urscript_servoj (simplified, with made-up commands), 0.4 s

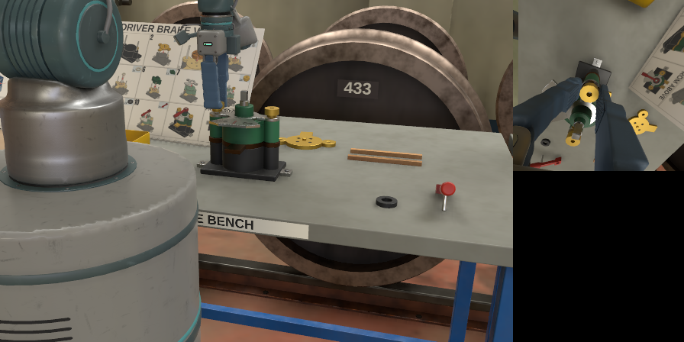R joints 18 27 116 -1 36 83, 490 -150 990, 0 -1 -100, 98 -19 1, 28. Torso joints 247. Camera -670 -273 1251, 94 3 -33, 4 -100 1
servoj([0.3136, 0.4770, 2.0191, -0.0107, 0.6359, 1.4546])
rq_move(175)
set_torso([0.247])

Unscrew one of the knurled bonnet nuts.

servoj([0.2968, 0.4668, 2.0392, 0.0073, 0.6266, 0.4742])
rq_move(211)
